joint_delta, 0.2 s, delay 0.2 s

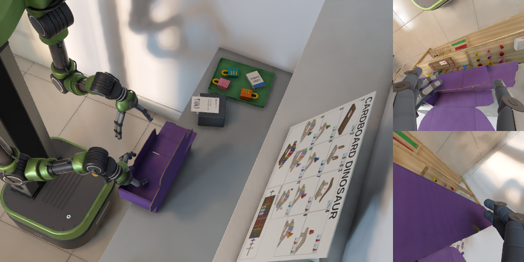R joints -19 -1 119 -3 -79 -107, 503 4 817, 16 66 -73, -78 53 32, 93, tips 0 -56 146, 12 55 147, -12 55 147. L joints -19 -11 145 -32 -101 -104, 421 138 879, 36 -29 -89, 49 87 -9, 126, tips 0 75 146, 12 -74 147, -12 -74 147. Torso joints 506. Base. Camera 998 -696 2471, -18 49 -85, 91 40 4

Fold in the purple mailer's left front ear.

R499494482493519507501t500500500i500500500m500500500 L480501493471492508500t500500500i500500500m500500500 B500500500
